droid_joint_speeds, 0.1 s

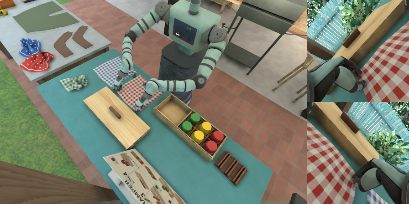R joints 60 33 -53 76 49 -76 80, 636 -130 790, 3 0 -100, 100 -5 3, 0, tips 14 41 98, 17 45 101, 4 50 102. L joints 62 27 -51 70 48 -73 72, 647 97 792, 3 0 -100, -100 4 -3, 20, tips 13 -25 103, 18 -57 105, 4 -59 105. Torso joints 220. Base. Camera 999 469 1646, -45 -33 -83, -67 74 7

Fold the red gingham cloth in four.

[0.00, 0.00, 0.00, 0.00, 0.00, 0.00, 0.00, 1.00, 0.002, -0.048, 0.020, 0.000, 0.028, 0.011, 0.005, 0.016, 0.012, 0.00, 0.00, 0.00, 0.00, 0.00, 0.00, 0.00, 1.00, 0.010, -0.110, -0.047, -0.010, 0.068, -0.025, 0.000, 0.037, -0.016, 0.000, 0.000, 0.000, 0.00]
